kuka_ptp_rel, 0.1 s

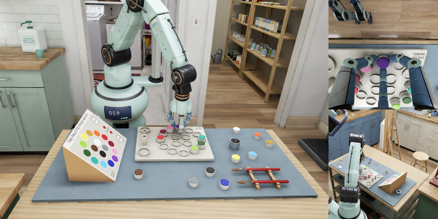R joints -39 31 107 1 42 -22, 323 303 49, -15 0 -99, 50 86 -7, 33, tips 0 -25 146, 21 12 146, -21 12 146. Torso joints 285. Base. Camera 1221 167 591, -89 7 -45, 6 100 3

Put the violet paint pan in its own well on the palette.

GRIP(38.4)
SET_thumb({thumb_x 0.0, thumb_y -2.1, thumb_z 0.8})
SET_middle({middle_x -0.8, middle_y 0.5, middle_z 1.1})
